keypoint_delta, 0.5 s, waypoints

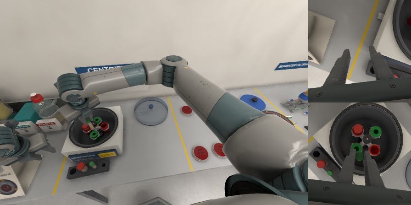R -314 487 351, -26 94 22, 65 0 76, 19. L -493 577 228, -19 95 25, 80 -1 60, 45. Base. Head -18 46. Camera 744, 0 72 69, 100 0 0

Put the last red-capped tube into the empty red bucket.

R461539600511499520508499501 L611528470523500494507500522 B500500500
